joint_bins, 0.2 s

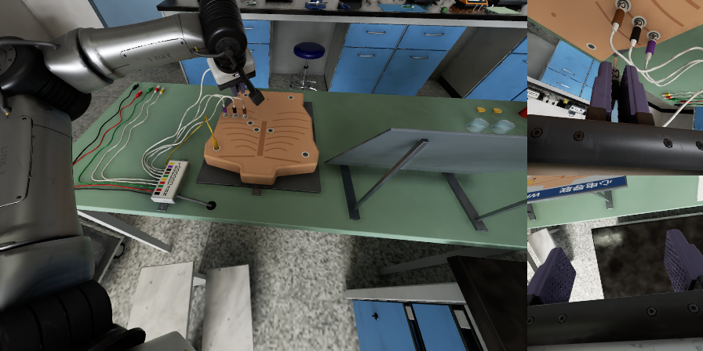R joints 127 41 -82 50 -80 108 -14, 584 -398 399, 37 21 -91, 50 -87 0, 94. L joints 122 53 -106 100 -100 91 -79, 576 361 168, 40 29 -87, -81 56 -19, 11. Torso joints 91. Camera 220 39 429, 47 31 -83, 55 -84 0

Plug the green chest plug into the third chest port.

128 128 128 129 128 128 129 255 121 117 122 136 123 130 114 0 128
